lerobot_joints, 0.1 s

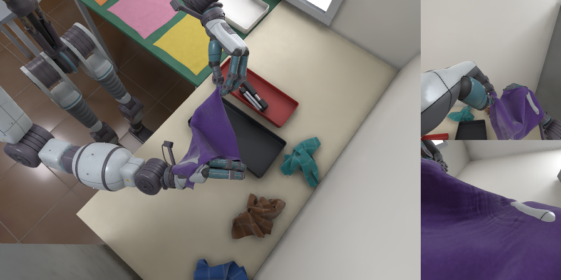R joints 19 12 -23 97 -16 13 45, 723 29 290, 77 61 -20, 25 -1 97, 0, tips 21 53 151, 30 69 154, 6 67 152. L joints 27 67 -33 137 18 -38 94, 564 161 377, 38 -65 -66, -91 -15 -39, 0, tips 21 -51 152, 30 -67 154, 6 -62 154. Torso joints 569. Base. Camera 784 -165 1047, -21 27 -94, 78 63 0
{"right_j1.pos": 18.9, "right_j2.pos": 11.8, "right_j3.pos": -22.9, "right_j4.pos": 97.3, "right_j5.pos": -15.9, "right_j6.pos": 13.4, "right_j7.pos": 44.6, "right_grip.pos": 0, "right_thumb_x.pos": 20.8, "right_thumb_y.pos": 52.6, "right_thumb_z.pos": 150.7, "right_index_x.pos": 29.6, "right_index_y.pos": 69.2, "right_index_z.pos": 153.8, "right_middle_x.pos": 5.8, "right_middle_y.pos": 67.2, "right_middle_z.pos": 152.2, "left_j1.pos": 26.7, "left_j2.pos": 67.4, "left_j3.pos": -33.3, "left_j4.pos": 136.6, "left_j5.pos": 18.4, "left_j6.pos": -37.9, "left_j7.pos": 93.6, "left_grip.pos": 0, "left_thumb_x.pos": 20.9, "left_thumb_y.pos": -50.9, "left_thumb_z.pos": 152.4, "left_index_x.pos": 30.3, "left_index_y.pos": -66.7, "left_index_z.pos": 154.4, "left_middle_x.pos": 6.2, "left_middle_y.pos": -62.0, "left_middle_z.pos": 153.8, "t1.pos": 568.9, "forward.pos": 0.0, "left.pos": 0.0, "turn_left.pos": 0.0}

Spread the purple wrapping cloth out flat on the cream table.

{"right_j1.pos": 18.3, "right_j2.pos": 12.3, "right_j3.pos": -23.0, "right_j4.pos": 98.9, "right_j5.pos": -19.1, "right_j6.pos": 12.4, "right_j7.pos": 41.0, "right_grip.pos": 0, "right_thumb_x.pos": 22.8, "right_thumb_y.pos": 61.9, "right_thumb_z.pos": 147.5, "right_index_x.pos": 29.4, "right_index_y.pos": 59.7, "right_index_z.pos": 150.6, "right_middle_x.pos": 5.9, "right_middle_y.pos": 66.0, "right_middle_z.pos": 151.5, "left_j1.pos": 24.7, "left_j2.pos": 68.1, "left_j3.pos": -33.0, "left_j4.pos": 135.9, "left_j5.pos": 14.6, "left_j6.pos": -36.6, "left_j7.pos": 95.3, "left_grip.pos": 0, "left_thumb_x.pos": 23.3, "left_thumb_y.pos": -64.8, "left_thumb_z.pos": 147.2, "left_index_x.pos": 28.8, "left_index_y.pos": -56.1, "left_index_z.pos": 150.2, "left_middle_x.pos": 6.6, "left_middle_y.pos": -57.7, "left_middle_z.pos": 151.6, "t1.pos": 570.0, "forward.pos": 0.0, "left.pos": 0.1, "turn_left.pos": 0.0}
